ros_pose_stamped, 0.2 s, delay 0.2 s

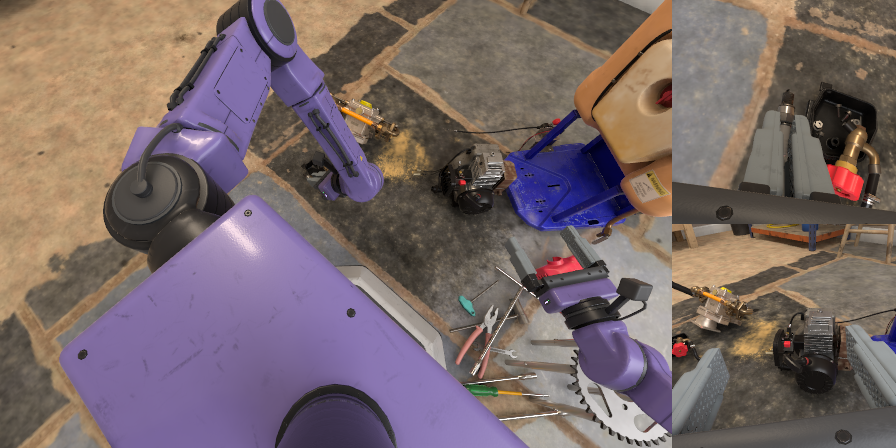R 478 -114 305, 60 77 -20, 80 -59 11, 94. L 359 375 104, -8 73 -68, 99 11 0, 9. Camera 92 40 806, 28 26 -92, 69 -73 0
right_pose: {position: {x: 0.4778, y: -0.1137, z: 0.3049}, orientation: {x: -0.677, y: -0.380, z: -0.581, w: 0.247}}
right_gripper: {position: 0.0940}
left_pose: {position: {x: 0.3591, y: 0.3750, z: 0.1041}, orientation: {x: -0.611, y: -0.684, z: -0.265, w: 0.297}}
left_gripper: {position: 0.0093}

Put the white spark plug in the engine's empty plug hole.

left_pose: {position: {x: 0.3855, y: 0.3463, z: 0.1537}, orientation: {x: -0.751, y: -0.574, z: -0.185, w: 0.267}}
left_gripper: {position: 0.0000}
